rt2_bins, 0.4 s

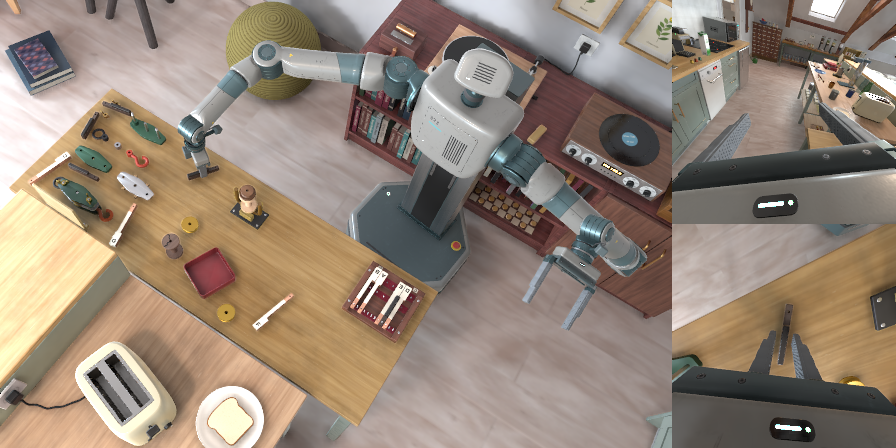R 623 -633 33, 0 0 -100, 43 90 0, 30. L 450 534 450, 94 12 -32, 23 -91 35, 128. Base. Camera 1235 297 1945, -37 -21 -91, -64 76 8

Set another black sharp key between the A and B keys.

0 128 128 128 128 128 130 211 128 128 128 128 128 128 0 128 128 128
